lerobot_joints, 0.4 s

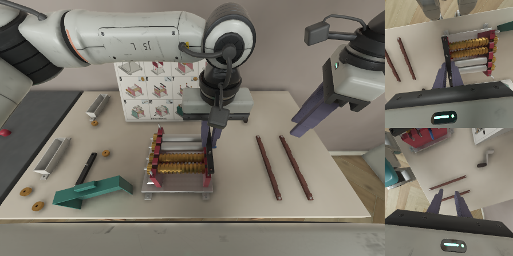R joints 126 63 -107 122 111 -95 -5, 360 -270 218, 0 -1 -100, 88 -48 0, 37. L joints 99 6 -87 102 -81 92 96, 346 -46 162, 0 0 -100, 0 100 0, 14. Torso joints 382. Base. Head 0 53. Camera 144 0 493, 60 0 -80, 0 -100 0
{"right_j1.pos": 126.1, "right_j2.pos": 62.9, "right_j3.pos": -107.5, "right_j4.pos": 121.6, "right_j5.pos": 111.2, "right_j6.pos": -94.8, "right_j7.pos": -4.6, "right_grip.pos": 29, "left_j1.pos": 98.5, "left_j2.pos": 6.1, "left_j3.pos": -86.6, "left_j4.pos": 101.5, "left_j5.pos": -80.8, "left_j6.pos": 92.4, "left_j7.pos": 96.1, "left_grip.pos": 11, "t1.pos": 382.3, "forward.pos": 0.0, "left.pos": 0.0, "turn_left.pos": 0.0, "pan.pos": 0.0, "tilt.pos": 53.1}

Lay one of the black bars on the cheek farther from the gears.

{"right_j1.pos": 126.1, "right_j2.pos": 62.9, "right_j3.pos": -107.5, "right_j4.pos": 121.6, "right_j5.pos": 111.2, "right_j6.pos": -94.8, "right_j7.pos": -4.6, "right_grip.pos": 29, "left_j1.pos": 97.8, "left_j2.pos": 6.4, "left_j3.pos": -87.4, "left_j4.pos": 101.9, "left_j5.pos": -81.6, "left_j6.pos": 91.7, "left_j7.pos": 96.0, "left_grip.pos": 0, "t1.pos": 382.3, "forward.pos": -0.1, "left.pos": 0.0, "turn_left.pos": 0.0, "pan.pos": -0.1, "tilt.pos": 53.1}
